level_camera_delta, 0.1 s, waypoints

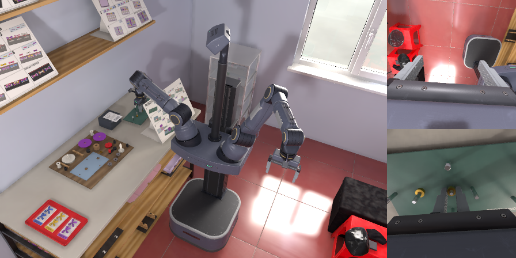R -338 1411 1900, 0 100 0, 38 0 92, 16. L 435 1033 939, 0 100 0, -89 0 45, 110. Base. Camera 1441, 3 64 77, 100 -4 0

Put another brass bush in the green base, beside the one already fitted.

R500503501500499500510 L500500500 B501500500
